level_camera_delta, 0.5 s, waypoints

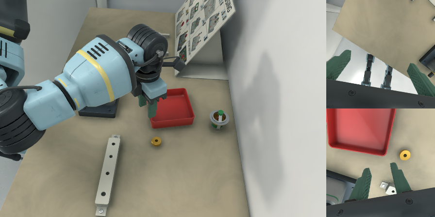R -16 572 510, 1 100 0, 55 -1 -84, 38. L -217 428 1009, 0 100 0, 34 0 -94, 110. Base. Camera 661, 4 75 66, 100 -5 0

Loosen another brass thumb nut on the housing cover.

R445451606502597500500 B500500500
